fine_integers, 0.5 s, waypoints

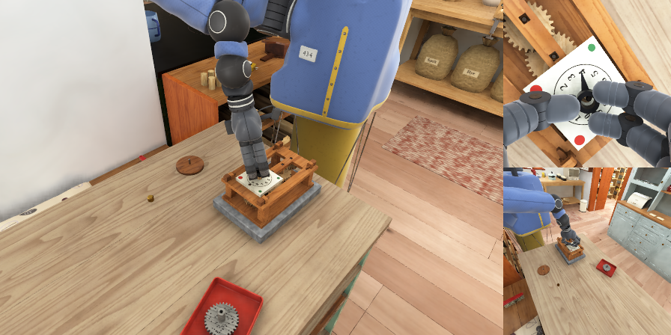R 649 22 137, 3 31 -95, 81 55 20, 9, tips 0 -18 159, 15 14 162, -15 12 161. Base. Camera 1211 289 687, -67 -34 -65, -48 87 4
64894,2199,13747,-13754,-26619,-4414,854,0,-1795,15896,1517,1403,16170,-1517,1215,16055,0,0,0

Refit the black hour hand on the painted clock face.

64951,2429,13189,-13740,-26592,-4447,0,0,-1365,15727,1517,921,15947,-1517,931,15927,-3,-4,-6
